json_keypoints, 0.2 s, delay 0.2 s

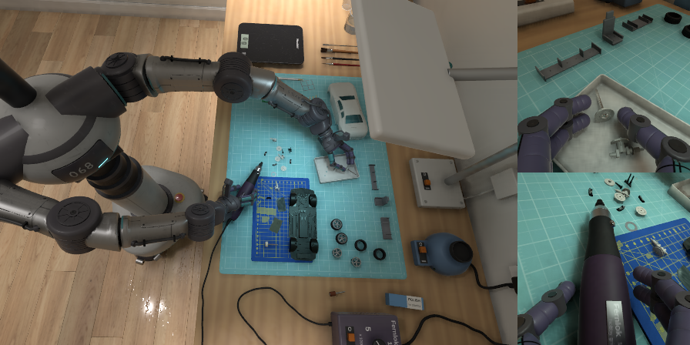R 358 236 21, -6 81 -59, 89 31 34, 40, tips 0 -26 96, 8 25 96, -8 26 97. L 490 485 24, 88 0 -47, 0 -100 0, 18, tips 0 15 96, 8 -14 97, -8 -14 97. Camera 519 90 699, -24 28 -93, 69 72 4
{"right": {"points": [364.7, 138.5, 91.6, 331.2, 226.2, 11.1, 384.2, 244.8, 31.6], "thumb": [0.0, -25.7, 95.5], "index": [7.6, 25.3, 96.5], "middle": [-7.6, 25.5, 96.7]}, "left": {"points": [384.7, 484.9, 80.9, 490.5, 466.3, 24.1, 490.3, 504.2, 24.0], "thumb": [0.0, 15.1, 95.8], "index": [7.6, -14.1, 96.7], "middle": [-7.6, -14.2, 96.9]}}

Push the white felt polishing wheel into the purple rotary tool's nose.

{"right": {"points": [364.7, 137.2, 112.5, 324.8, 222.7, 29.5, 390.7, 245.8, 54.9], "thumb": [0.0, -34.4, 95.5], "index": [7.6, 34.1, 96.5], "middle": [-7.6, 34.2, 96.7]}, "left": {"points": [385.4, 478.9, 107.9, 490.8, 461.7, 50.1, 490.1, 499.4, 49.9], "thumb": [0.0, 15.9, 96.0], "index": [7.6, -14.9, 96.7], "middle": [-7.6, -14.1, 96.9]}}
